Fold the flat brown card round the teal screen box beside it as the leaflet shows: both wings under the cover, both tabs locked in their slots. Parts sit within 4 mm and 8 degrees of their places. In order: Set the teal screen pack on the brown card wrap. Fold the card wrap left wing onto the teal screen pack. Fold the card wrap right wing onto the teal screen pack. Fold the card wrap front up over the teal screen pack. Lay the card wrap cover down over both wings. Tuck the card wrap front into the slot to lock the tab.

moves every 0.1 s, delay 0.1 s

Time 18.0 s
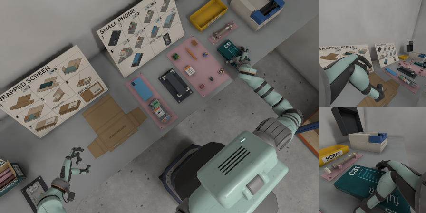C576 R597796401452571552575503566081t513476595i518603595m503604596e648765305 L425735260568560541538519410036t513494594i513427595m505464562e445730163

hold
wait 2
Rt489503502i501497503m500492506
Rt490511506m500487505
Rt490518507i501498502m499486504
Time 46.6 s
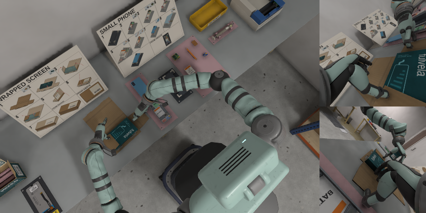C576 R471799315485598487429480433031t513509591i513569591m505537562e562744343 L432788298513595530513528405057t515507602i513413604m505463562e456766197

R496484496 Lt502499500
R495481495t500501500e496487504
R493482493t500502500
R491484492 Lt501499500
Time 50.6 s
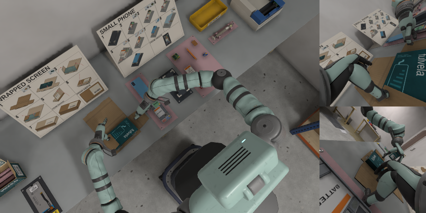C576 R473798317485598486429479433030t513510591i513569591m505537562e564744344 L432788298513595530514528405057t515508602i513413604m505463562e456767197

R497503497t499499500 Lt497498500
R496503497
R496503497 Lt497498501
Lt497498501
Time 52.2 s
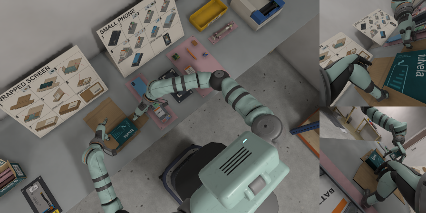C576 R471799316485598487428480433032t513509591i513569591m505537562e562743343 L432788298513595530514528405057t514508602i513413604m505463562e456767197

R508496506
R508498507t500501500
R505504504t500499500
R501504501 Lt494498501
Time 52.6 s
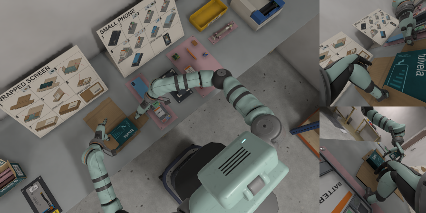C576 R473799318485598486429479433028t513512590i513569591m505537562e565743345 L432788298513595530514528405057t515507602i513413604m505463562e456767197

R498503499t500497500
R496503498t501497501
R496503497t501497501
hold
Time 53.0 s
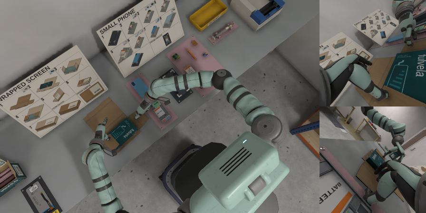C576 R473798318485598487429480433030t513510591i513569591m505537562e564743344 L432788298513595530514528405057t514508602i513413604m505463562e456767197

R497504498
Rt500499500
Lt495498500
R499504499
R503502503
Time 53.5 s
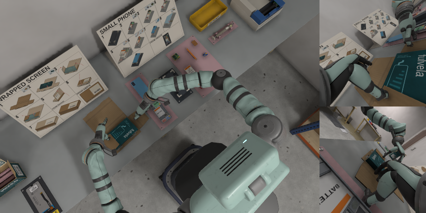C576 R473798317485598487429480433031t513509591i513569591m505537562e564743344 L432788298513595530514528405057t514507602i513413604m505463562e456767197

R508498508t500501500
R508499508 Lt494498500
R505504505
R501505501 Lt493497500
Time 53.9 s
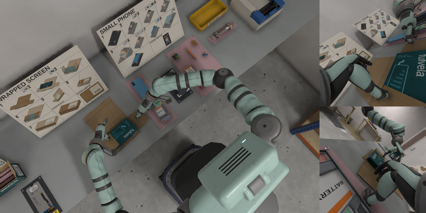C576 R475798320485598486429480433030t513510591i513569591m505537562e567743345 L432788298513595530514528405057t515508602i513413604m505463562e456767197

R498504499
R496504497
R495504497t501499500
R496504497
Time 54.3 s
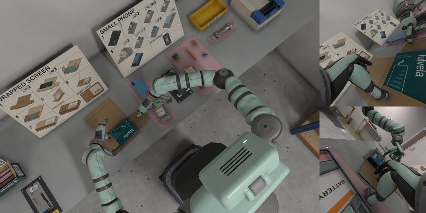C576 R475798320485598487429480433030t512510591i513569591m505537562e566744345 L432788298513595530514528405057t514507602i513413604m505463562e456767197

hold
hold
hold
hold
hold
Rt501499500
hold
Lt493497500
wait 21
Lt492497500
hold
hold
hold
hold
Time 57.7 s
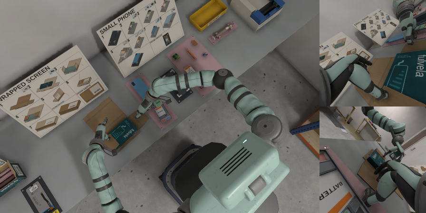C576 R474798319485598487429480433030t513510591i513569591m505537562e566743345 L432788298513595530514528405056t513507603i513413604m505463562e456767197

Rt501500501
hold
R496501500
R490495502
R485493505
R482497508t500500499
R485503507t499500499
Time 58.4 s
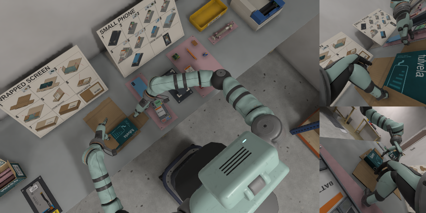C576 R471797320485598486429479433030t514510592i513569591m505537562e563743344 L432788298513595530514528405057t514507603i513413604m505463562e456767197

R492507503
R496508500
R497504498
R497502498
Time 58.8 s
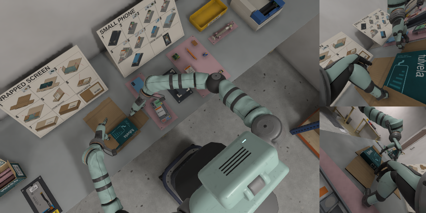C576 R467799322485598486429479433030t513510591i513569591m505537562e558744340 L432788298513595530514528405057t514507603i513413604m505463562e456767197

R496502497
hold
R498502498
Rt500501500
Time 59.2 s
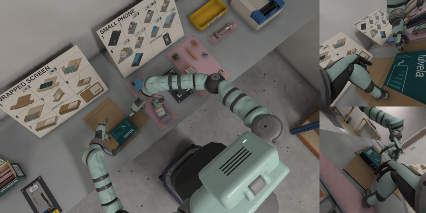C576 R466799321485598486429480433031t513509591i513569591m505537562e557744340 L432788298513595530514528405057t513507603i513413604m505463562e456767197

hold
Rt500502500
R498499498
R497491498
R496484496t500503499e499489505
R494482494
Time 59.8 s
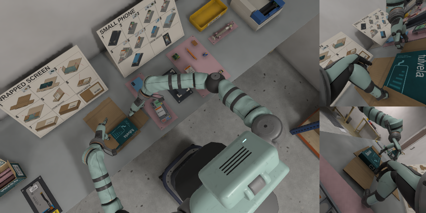C576 R466797321485598486429480433032t513508592i513569591m505537562e557743340 L432788298513595529514528405057t513508603i513413604m505463562e456767197

R491482491
R488484488t500504498
R486487487
R486491487
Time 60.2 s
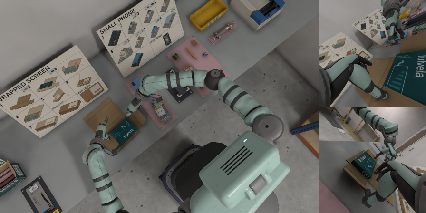C576 R463789318485598486429479433030t513510591i513569591m505537562e555738341 L432788298513595530514528405057t512508603i513413604m505463562e456767197

R488495489t500502499
R493498493
hold
Rt500498500
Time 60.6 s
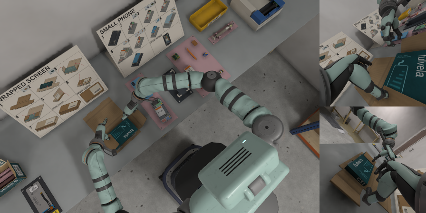C576 R459787314485598486429480433027t513513590i513569591m505537562e551737340 L432788298513595530514528405056t514507603i513413604m505463562e456767197

Rt500497501
hold
hold
R499500501
R498500501
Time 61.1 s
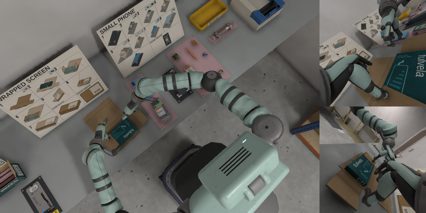C576 R459787314485598486429479433030t513510591i513569591m505537562e552737340 L432788298513595530514528405056t514507603i513413604m505463562e456767197

hold
hold
Lt491497499
hold
Lt491497500
Lt491497500
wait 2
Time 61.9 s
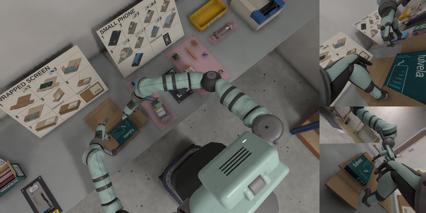C576 R459787315485598486429479433030t513510591i513569591m505537562e551737339 L432788298513595530514528405057t513508603i513413604m505463562e456767197

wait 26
R500499500
R503495503t500494505i500506506
R506493507t500490510i500511512
R511497510t500487512i500516512
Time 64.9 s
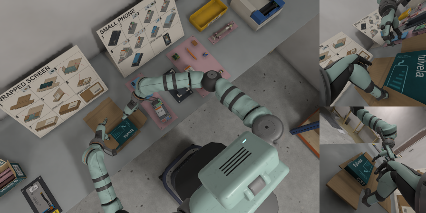C576 R460786315485598486429479433032t513509592i513570593m505537562e552736340 L432788298513595530514528405057t513507603i513413604m505463562e456767197

R515503510499500501500t498486508i500514506
R519505500496500503500t500489503
R522505488494500506500 Lt491497500
R520507484493500507500e528517506
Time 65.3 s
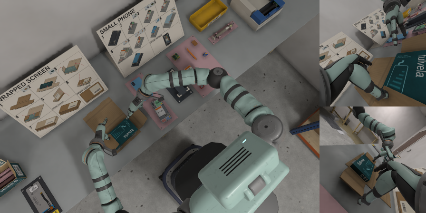C576 R466786317482597484429476434058t512492604i512589604m505537562e560738344 L432788298513595530514528405057t513507603i513413604m505463562e456767197

R516509486493499507500
R508510492494499506500t500499500
R501510497495500505500
R496508496498501505500
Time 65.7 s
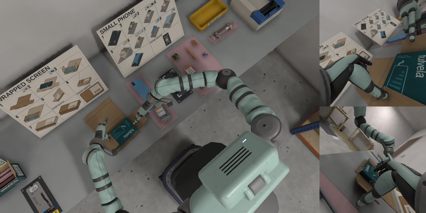C576 R473790312472593474433462436060t513490603i513589604m505537562e570747345 L432788298513595530514528405057t513508603i513413604m505463562e456767197

R494503494501503506500 Lt491497499
R492498492504504508500
R491495491505505509500
R490494490507506509500
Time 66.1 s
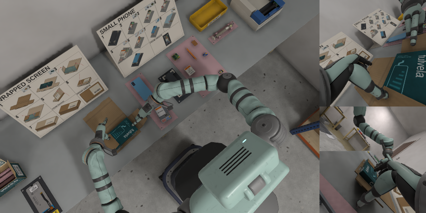C576 R471791309462589476435456438061t513489603i513589604m505537562e572751343 L432788298513595530514528405057t513508603i513413604m505463562e456767197

R489495488510507508500
R488497486511507508500
R488499484511506509500
R489496484512506509500e502530481
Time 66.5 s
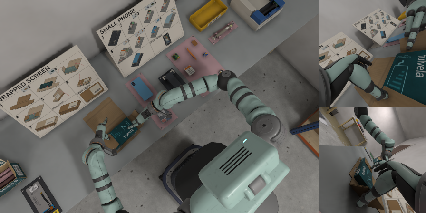C576 R467789305449586493434456439062t512489603i513589604m505537562e570748345 L432788298513595530514528405057t513508603i513413604m505463562e456767197

R489492487513507509500e504540472
R488491488515508507500t501502501 Lt491497500
R487492487517508506500
R485495484518507504500
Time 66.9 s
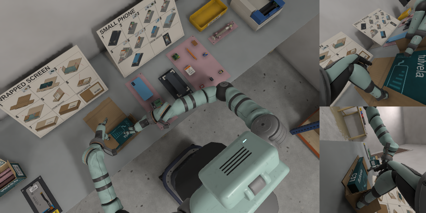C576 R462786299439578514434459437064t512486602i513589604m505537562e571762334 L432788298513595530514528405057t513508603i513413604m505463562e456767197

R483500481518506502500t501505502
R483505481518505500500t501505502
R485510482518504498500t501506502
R488513486519503498500
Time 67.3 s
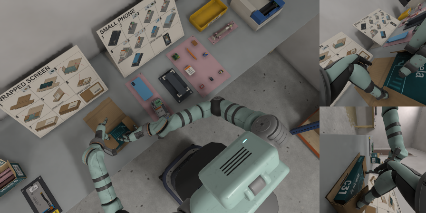C576 R455786291437568539430473433062t512488603i513589604m505537562e564771319 L432788298513595530514528405057t513507603i513413604m505463562e456767197

R491513489519502498500 Lt492497499
R494512493516502498500t502503501
R497510496512501498500t503503501
R498507499506500499500t503502501
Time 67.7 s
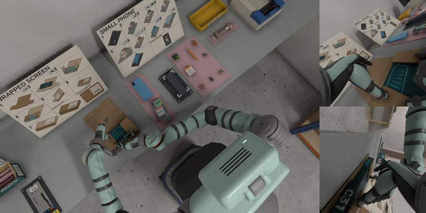C576 R452791287440556558427494432060t511491603i513589604m505537562e559773310 L432788298513595530514528405056t513507603i513413604m505463562e456767197

R499505501
R499503501t503501501
R499502501t505501501
R499502501
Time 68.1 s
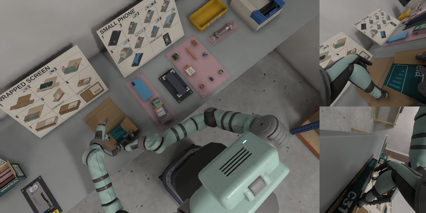C576 R452792286441553561427498431060t510491603i512589604m505537562e558773309 L432788298513595530514528405056t513507602i513413604m505463562e456767197

Rt506501501i501500500
Rt507501501
hold
Rt508500500
hold
Rt509500500i502500500
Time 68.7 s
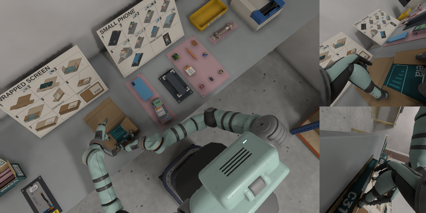C576 R452792286441553561427498431060t510490603i512589604m505537562e558773308 L432788298513595530514528405056t513507602i513413604m505463562e456767197

hold
Rt510501501
hold
Rt510501501
Rt511500500
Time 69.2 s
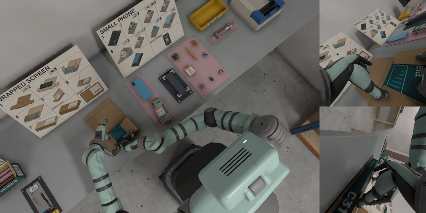C576 R451792286441552561427498431060t511490603i513589604m505537562e558773308 L432788298513595530514528405056t513507602i513413604m505463562e456767197

hold
Rt511500500 Lt492498500
hold
Rt512500500i501499500
Ri501497500
Ri501496501
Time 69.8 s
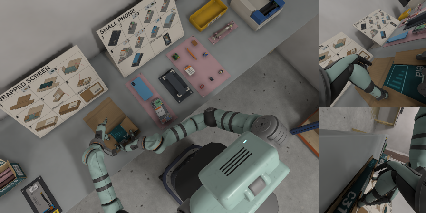C576 R451792286441552561428499431060t511490603i513589603m505537562e558773309 L432788298513594530514528405056t513507603i513413604m505463562e456767197

Rt513500500i501495501
Ri501494502
Ri501493502
R500503501499501500500i501492502
Rt513501500i501492502
Ri502493502
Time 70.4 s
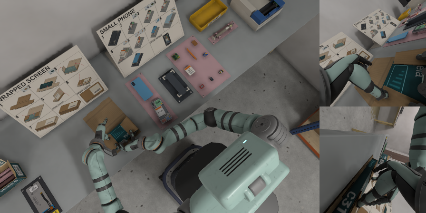C576 R451792286441552561428499431058t512489603i513583605m505537562e558773309 L432788298513594530514528405056t513507603i513413604m505463562e456767197

Rt514501500i502493502
Rt513501500
Ri502494501
Rt512501500
Rt512502500
Rt511502500i502496501
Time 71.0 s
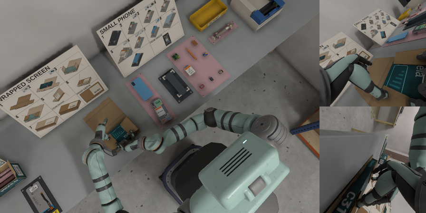C576 R451792286441552561428498431056t512489603i513579606m505537562e558773308 L432788298513594530514528405056t513507603i513413604m505463562e456767197

Rt511503500
hold
Rt511504500i503497501
hold
Rt510503500
Rt507503500i503498500
Rt506503500
Ri503499500
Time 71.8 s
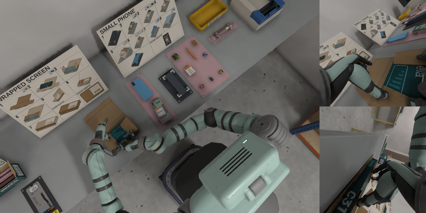C576 R452792286441552561427498431055t512491602i513579606m505537562e558773308 L432788298513594530514528405056t513507603i513413604m505463562e456767197

Rt503503500 Lt494498501i499501500
R499504501t505503501 L497502503502501500500t499494500i500506500
Rt504502501 L494490507500500500500t500488495i500512493
R499505501t502503501i503498501 L492485512497495500500t500484488i500511491
R500506502t506502500 L490489514492490499500t501489488i500511487
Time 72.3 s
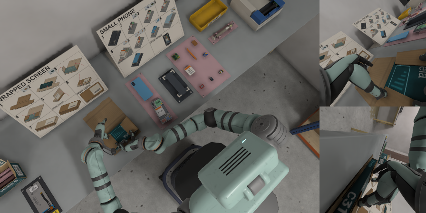C576 R451792286441552561427498431054t510491602i512579606m505537562e558774308 L431787299514595529515527405047t512501603i513421605m505463562e454765199

Rt504502500 L489496515489488499500t501496499i500503499
R500506502t507502500 L489501516488488499500t501502499i500499499
Ri505499501 L488503517488487499500t501499498i500501498
Rt508502501 L488504516488487499500t501492496i501509496m500500499
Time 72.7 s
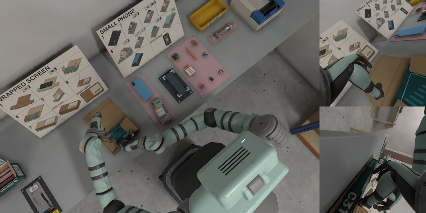C576 R451793286440552561427497431053t509492602i511579606m505537562e559774308 L426785305512598515531511406033t513492596i513429597m505463562e450760209

Rt507502501 L488504516487487499500t501484496i502517495m500500497
Ri506499500 L488504516487487500500t500500499i500500498m500500501
Rt508502501i507500500 L488505516488487500500t499505499
Ri507501500 L488506517488487499500m500500502
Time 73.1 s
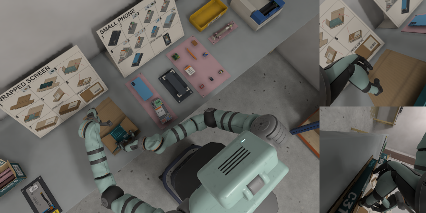C576 R451792286441552561427497432053t509493603i512579606m505537562e559774308 L420787313513599496552490415021t514484591i514438592m505463561e450751228

L489509518489488499500
Ri507500501 L491513518490490500500
L494516515493493500500
Ri507499501 L498518511
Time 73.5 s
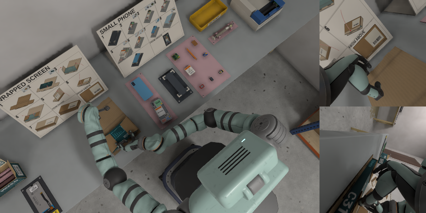C576 R451792286441552562427497432052t509493603i512580606m505537562e559774308 L415791319516597484564477427029t513490591i513432592m505463562e453743242

Rt507501500 L500517506
R499507501 L500513501
L501508498
Ri507500500 L502503497
